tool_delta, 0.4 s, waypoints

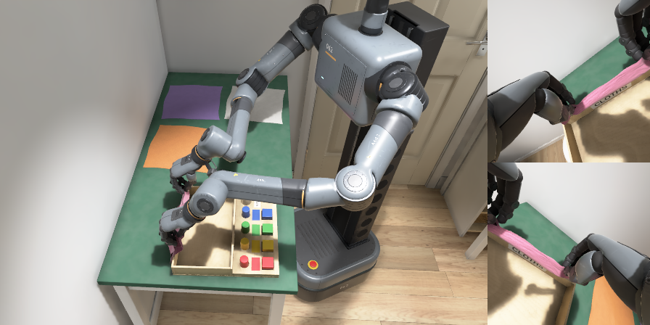R -186 933 782, 0 100 -1, -100 0 2, 0, tips 16 46 121, 24 57 124, 6 57 124, -13 52 121. L -190 934 612, -1 100 0, 100 1 -2, 0, tips 17 -43 121, 24 -58 125, 6 -58 124, -13 -52 121. Base. Camera 1051, 0 72 69, 100 0 0

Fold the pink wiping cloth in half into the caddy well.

R500469516501500500500t504524487i499482492m500490496r500501500 L500530516500500500500t505475487i498520492m500509495r500500500 B500500500
